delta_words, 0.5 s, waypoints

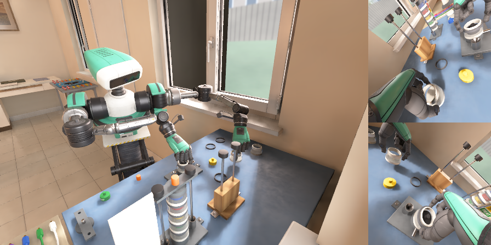R -27 509 701, 0 100 -1, 73 -1 -69, 38, tips 16 10 124, 15 82 125, 6 45 63, -10 43 56, -22 42 51. L 229 522 766, 0 100 0, 20 0 98, 36, tips 15 -11 124, 15 -80 125, 7 -44 65, -10 -41 57, -21 -40 52. Base. Camera 583, -2 41 91, 100 5 0

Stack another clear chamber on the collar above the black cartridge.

R left 32 up 26 near 12 ccw 14 close 9t499508500i500492500m500499511r500497510l501498509 L left 129 up 46 near 33 cw 1 close 15t500489499i501511499m500499498r499497498l500498499 B500500500
